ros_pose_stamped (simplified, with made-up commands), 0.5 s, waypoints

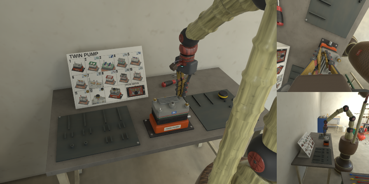R 534 77 969, 0 -1 -100, -86 -51 0, 12. Base. Camera -275 417 1582, 80 -12 -59, -15 -99 0
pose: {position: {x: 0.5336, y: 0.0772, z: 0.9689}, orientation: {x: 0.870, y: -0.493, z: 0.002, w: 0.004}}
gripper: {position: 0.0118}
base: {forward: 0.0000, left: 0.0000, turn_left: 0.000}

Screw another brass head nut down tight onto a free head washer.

pose: {position: {x: 0.5306, y: 0.0763, z: 0.9693}, orientation: {x: 0.757, y: -0.654, z: 0.004, w: 0.002}}
gripper: {position: 0.0061}
